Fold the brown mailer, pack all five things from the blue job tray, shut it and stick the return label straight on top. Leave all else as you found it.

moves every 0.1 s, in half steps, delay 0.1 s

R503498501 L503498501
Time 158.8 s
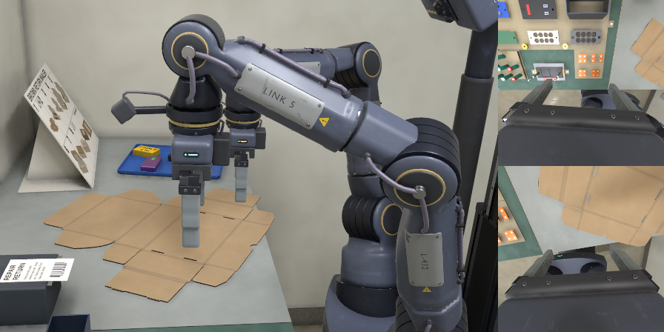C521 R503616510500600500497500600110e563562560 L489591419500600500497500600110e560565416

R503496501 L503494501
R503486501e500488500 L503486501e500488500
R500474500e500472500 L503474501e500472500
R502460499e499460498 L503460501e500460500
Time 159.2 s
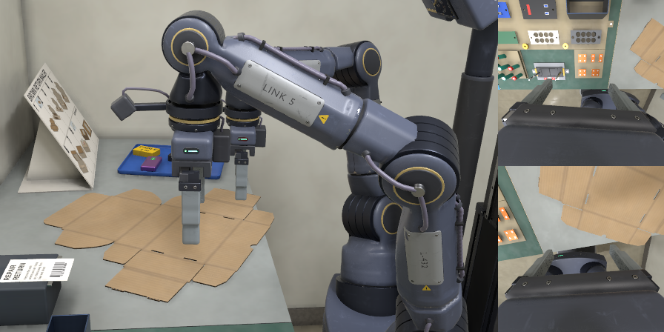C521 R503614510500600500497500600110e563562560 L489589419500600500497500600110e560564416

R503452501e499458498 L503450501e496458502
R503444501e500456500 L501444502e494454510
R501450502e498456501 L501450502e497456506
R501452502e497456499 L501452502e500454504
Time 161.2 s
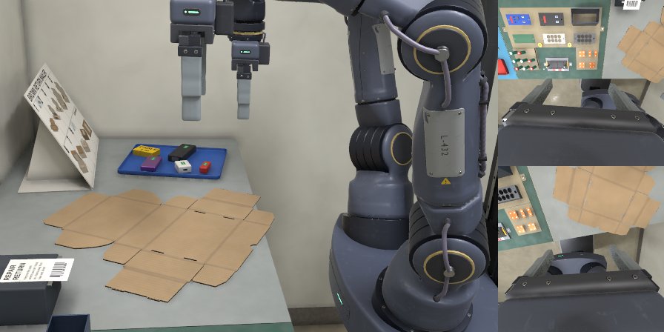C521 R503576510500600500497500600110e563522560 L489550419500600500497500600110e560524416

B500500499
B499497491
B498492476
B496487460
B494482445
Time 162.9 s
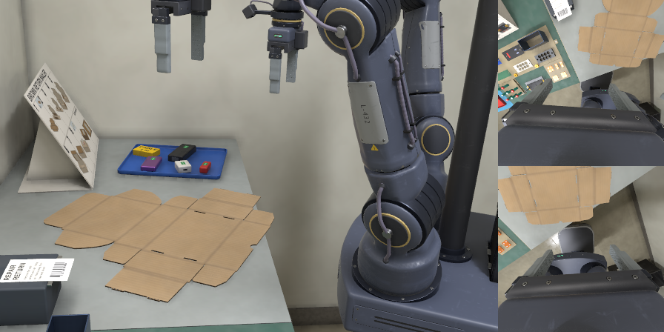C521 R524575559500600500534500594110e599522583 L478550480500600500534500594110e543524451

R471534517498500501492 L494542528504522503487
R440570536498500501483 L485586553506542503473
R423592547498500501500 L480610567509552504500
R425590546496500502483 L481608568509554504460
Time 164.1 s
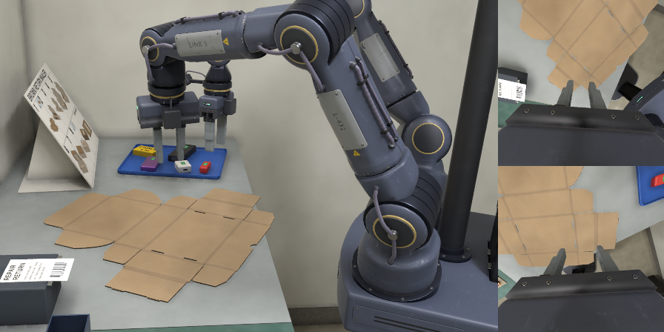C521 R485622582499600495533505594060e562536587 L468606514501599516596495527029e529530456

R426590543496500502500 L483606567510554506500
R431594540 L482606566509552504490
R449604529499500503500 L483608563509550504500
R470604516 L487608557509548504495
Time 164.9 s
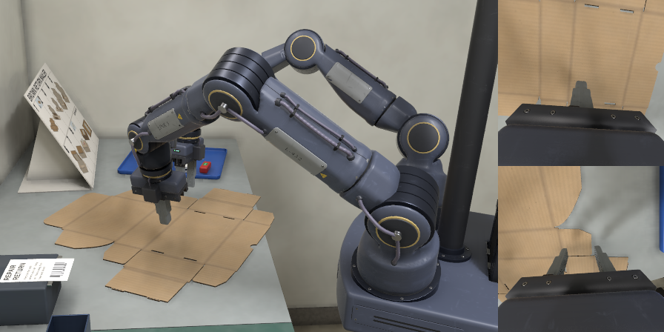C521 R467653592497600492533508594052e540561591 L462651536509597525594500467000e503554469

R502498499500500500495 L502500499501500502500
hold
hold
L500498500
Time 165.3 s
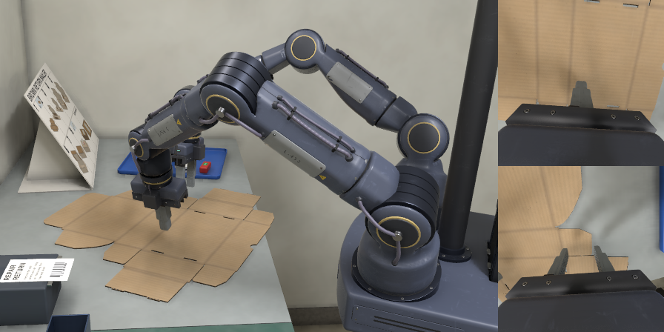C521 R467653592497600492533508594050e540561591 L462653536508597525594500466000e502556470

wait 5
R504496500 L504496498
hold
hold
hold
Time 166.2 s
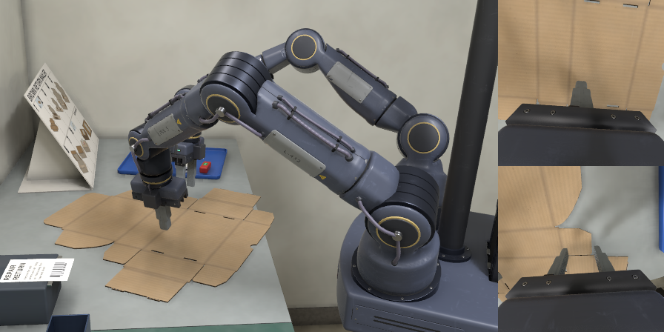C521 R467653592497600492533508594050e540560591 L462653536508597525594500466000e502556470

R504516498 L503520501
R504532500 L503540501
R504534500 L502544499
R502522499 L500530500
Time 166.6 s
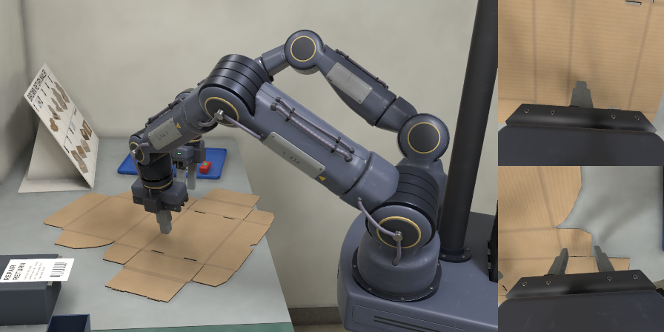C521 R468656592497600492533508594050e539562592 L463657536509597525594500466000e500558471

R502518499 L502524499
R502518499 L502524499
R499512498
R497504495 L502524499
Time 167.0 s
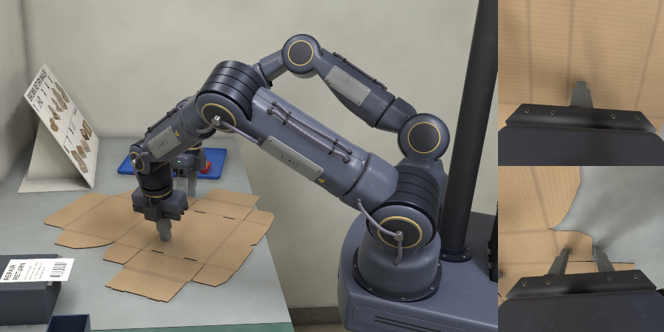C521 R468661591497600492533508594050e538564592 L462660536508597525594501467000e499560471

R494504489
R493504483
R493502483498500501500
R496500488
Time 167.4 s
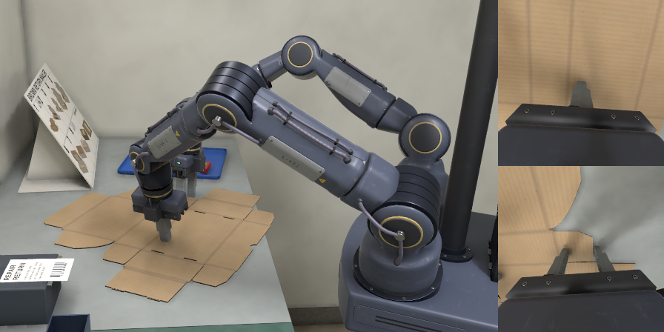C521 R467661591498600494534507594051e537565591 L462660536508597525594501467000e499560472

R496492488
R496482488
R495472487
R496468484
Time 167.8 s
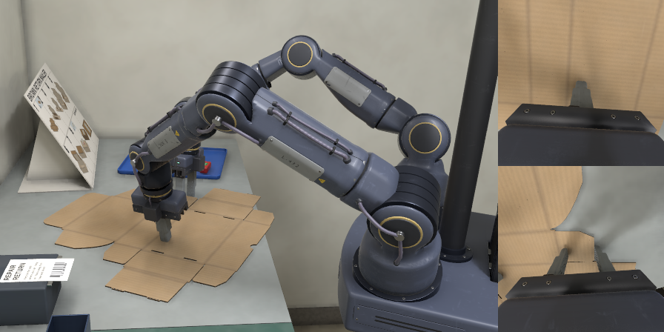C521 R467660591498600494534506594051e537564590 L462660536508597524594500467000e499560472

R494466480
R493468479
R492468475
R493474479496500502500
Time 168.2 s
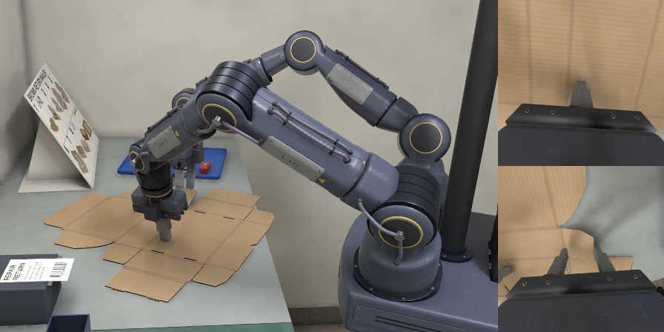C521 R467654589498600494534507594051e538561589 L462660536508597524594500467000e499560472

R502496504491500505500
R512524532485500506500
R514540536477500508500
R505540509472500510500
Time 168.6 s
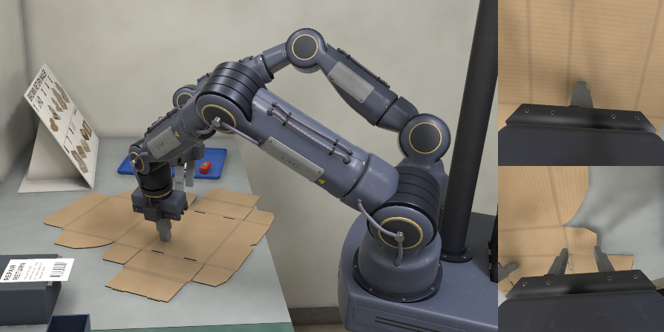C521 R467653590496599489534512593050e540561592 L462660536508597525594500467000e499560472

R496524488478500509500
R494500480489500506500
R493476479492500502500
R493458479492500502500
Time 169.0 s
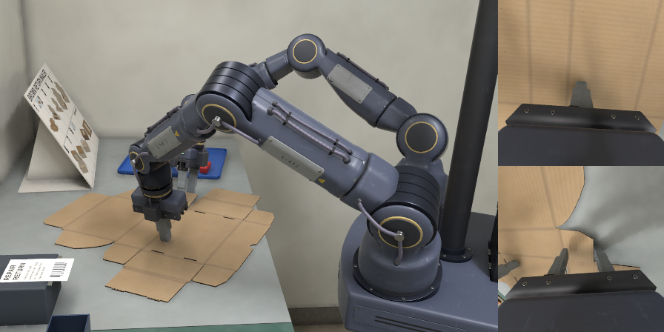C521 R467658590490596475533527591051e542565600 L462660536508597525594500467000e499560472

R491452471
R489454465496500502500
R487462457
R485468454
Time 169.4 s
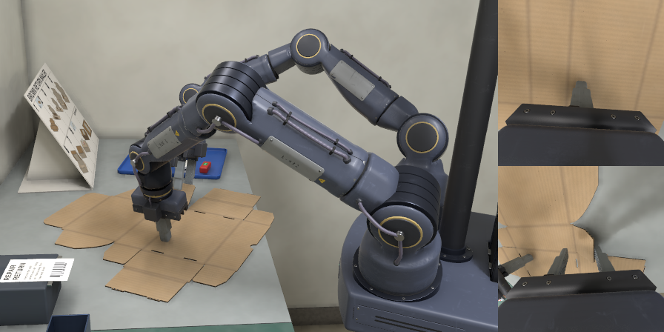C521 R466650586490595471532530590050e543562598 L462660536508597524594500467000e499560472

R482480448
R480492445
R479508443
R481520447
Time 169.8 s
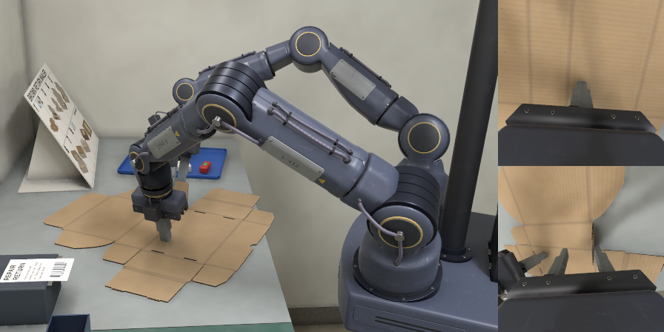C521 R462645575489595471532531589050e541560593 L462660536508597525594500467000e499560472

R485534454
R487540462
R491540473
R493536483
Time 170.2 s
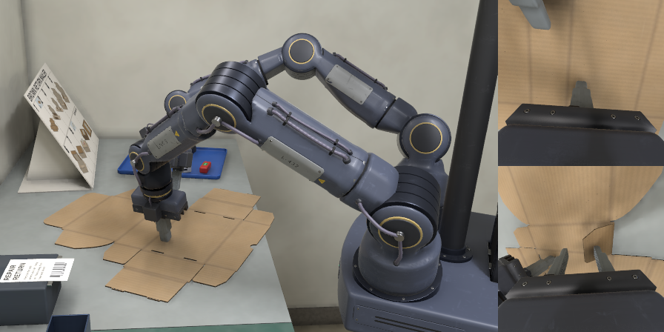C521 R458651566489595471532531589050e536564588 L462660536508597525594500467000e499560472

R498526492
R500510500502500499500
R506478511507500496500
R509450527513500495500
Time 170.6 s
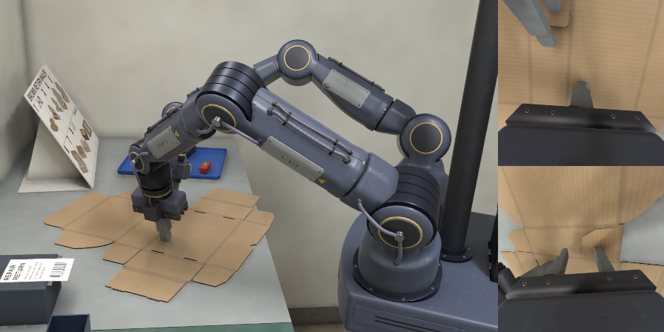C521 R458657563490595471532531590050e534567586 L462660536508597525594500467000e499560472

R520440555521500493500
R534446575527494491500
R561456547528472492500e534448500
R581462505529448494500e546434494
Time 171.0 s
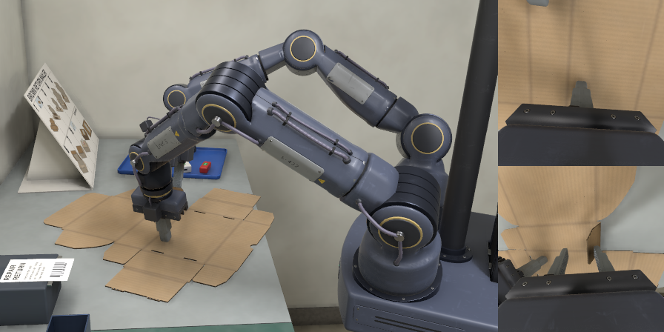C521 R462646574494599485532516593050e538560585 L462660536508597525594500467000e499560472

R592474477523432497500e551432494
R588488470514428497500
R586500466506424499500
R583506464502426499500
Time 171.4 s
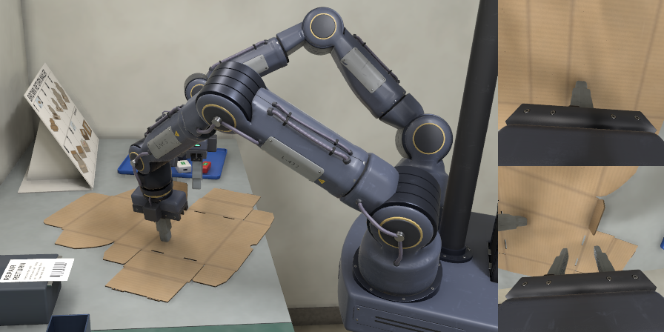C521 R479641572499600499491501600050e548547584 L462660536508597525594500467000e499560472

R582508462500426500500
R579510457500426500500
R572516440502426499500
R561522419503432501500
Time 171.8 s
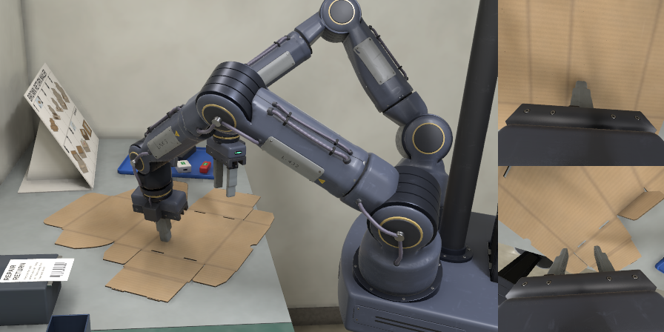C521 R495643564499600500441499581050e556540587 L462660536508597525594500467000e499560472

R542530395503442505500
R525534383504454507500
R514538375505460506500
R511536379503464505500
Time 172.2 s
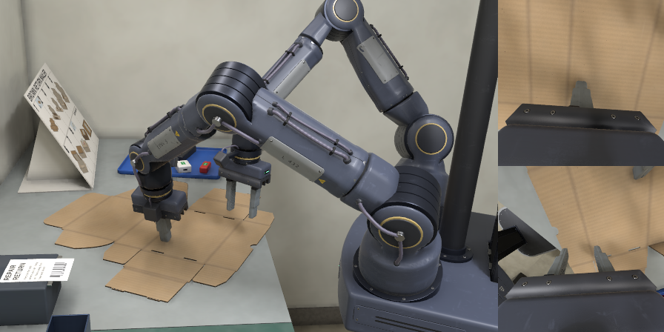C521 R505648544496600502413495549050e554539580 L462660536508597525594500467000e499560472

R507524422502478504500
hold
R502500499
hold
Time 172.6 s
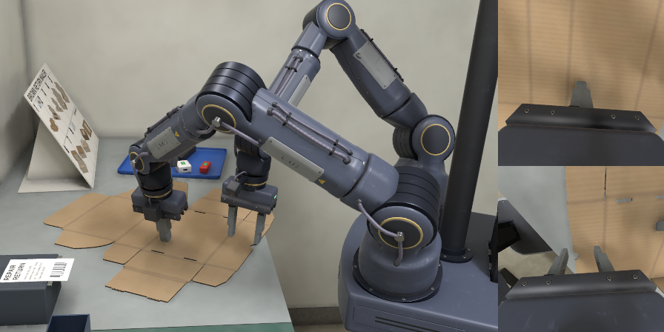C521 R506654528493600503406492533050e548542569 L462660536508597525594500467000e499560472

R500502500
R498522501
R498542501
R501542502
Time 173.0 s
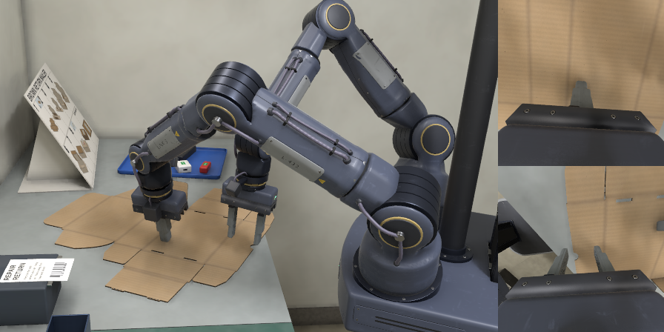C521 R506655528493600503406492534050e547542569 L462660536508597525594500467000e499560472

R498528501
R496512502
R495504503
R488504504
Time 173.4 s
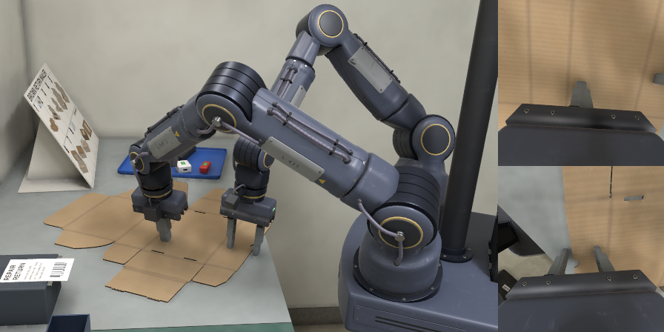C521 R506661528493600503406493534050e544545567 L462660536508597525594501467000e499560472

R483504507
R481504507
R484504508
R488502506
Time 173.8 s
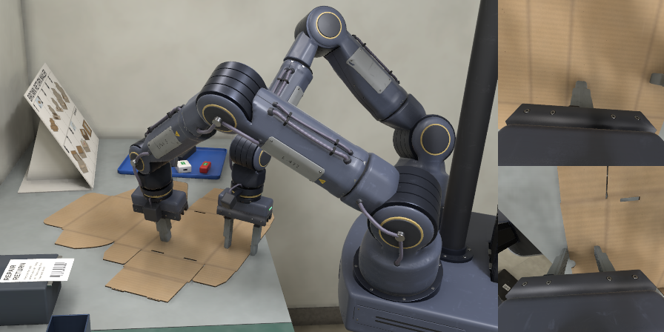C521 R504661528494600502406494534051e543546568 L462660536508597525594501467000e499561472

R488498506
R488492506
R488482506
R487474505
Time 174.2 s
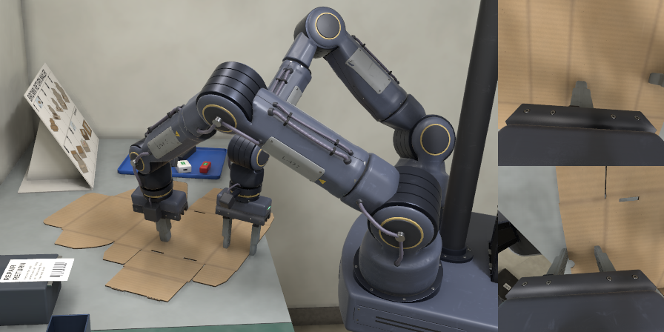C521 R504661529495600502406494534052e543547568 L462660536508597525594501467000e499561472

R485470506
R483468507500500504500
R479468507
R481470507
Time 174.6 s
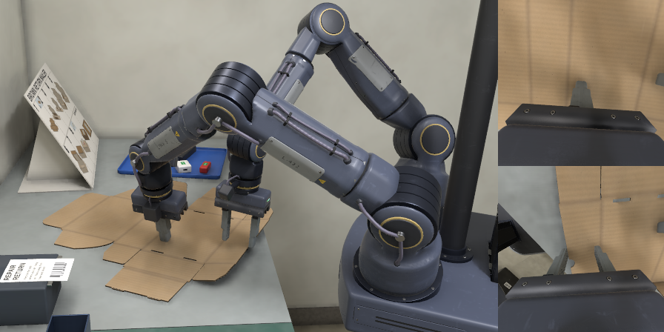C521 R502656529494600502406493534050e545544570 L462660536508597525594501467000e499561472

R492476506502500504500
R524496503502500508500
R557520502505500513500
R559532526507500517500
